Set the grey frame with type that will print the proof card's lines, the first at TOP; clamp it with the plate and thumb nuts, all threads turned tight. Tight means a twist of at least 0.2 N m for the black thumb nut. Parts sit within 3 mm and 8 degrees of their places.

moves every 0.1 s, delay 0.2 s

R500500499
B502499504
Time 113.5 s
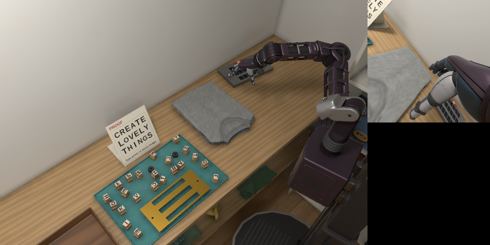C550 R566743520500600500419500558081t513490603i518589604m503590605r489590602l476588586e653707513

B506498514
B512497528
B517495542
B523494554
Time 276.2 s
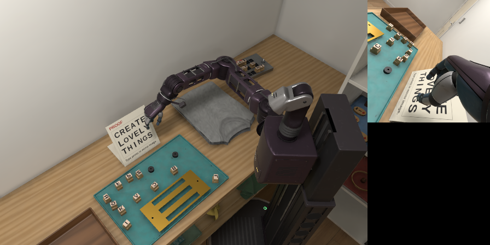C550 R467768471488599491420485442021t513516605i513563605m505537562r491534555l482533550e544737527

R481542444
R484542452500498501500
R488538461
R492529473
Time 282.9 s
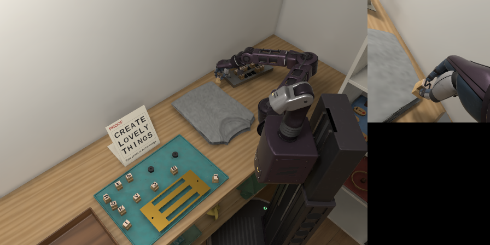C550 R549780566485599505409484538006t512526605i513552606m505537554r492534549l482534544e631726522

R556508541501525499500
R557508539500524499500
R556510536500523500500
R550510530501520500500
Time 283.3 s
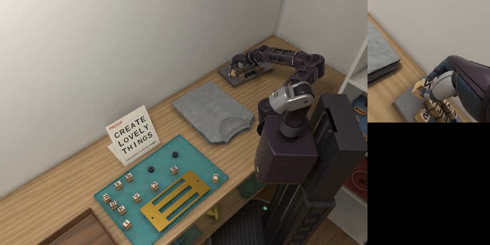C550 R568783581487599510424484563006t512526605i513552606m505537554r492534549l482534544e637724517

R540510524501516499500
R527508515501511499500
R516505509500507499500
R507502503
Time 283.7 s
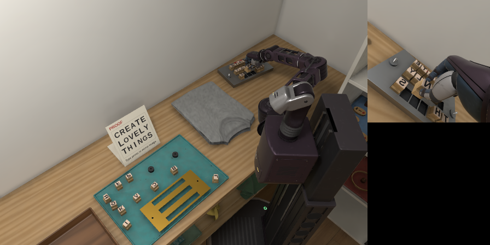C550 R590787594491599513445484582006t512526605i513552606m505537554r492534549l482534544e639726515

hold
hold
hold
hold
hold
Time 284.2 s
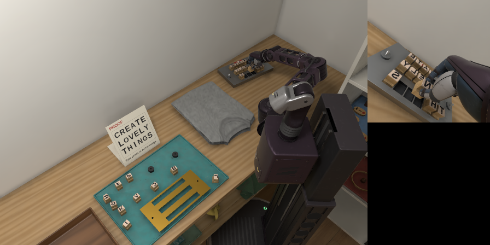C550 R593789596492599513448484584006t512526605i513552606m505537554r492534549l482534544e639726515

R497499499
R496499499
hold
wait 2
R500503498501502500500
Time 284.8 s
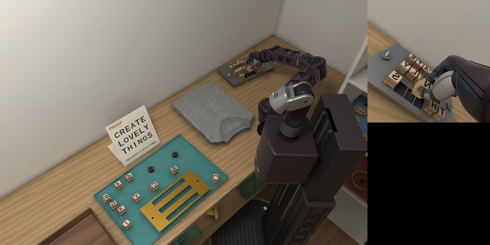C550 R592788596492599513448484584006t512526605i513552606m505537554r492534549l482534544e639726515

R500507497501504501500
R499512497
R498515498501502500500
R499515499
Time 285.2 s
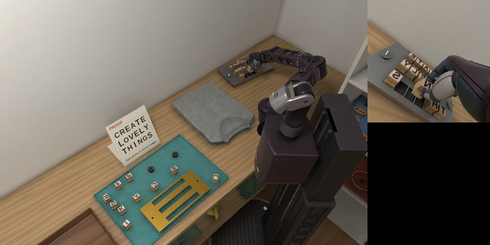C550 R593790596492599514450484585006t512526605i513552606m505537554r492534549l482534544e638725516

R499513499
R499510498
R499507498t502509498i502490497r500501499l500501499
R499505499
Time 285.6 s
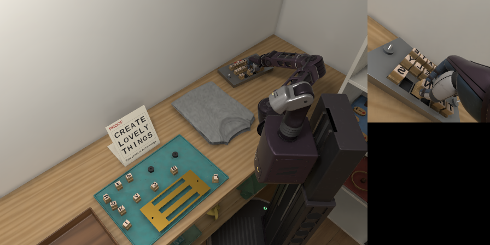C550 R593796595492599515452483586006t512526605i513552606m505537554r492534549l482534544e637726517

R499503499
R498502499
hold
hold
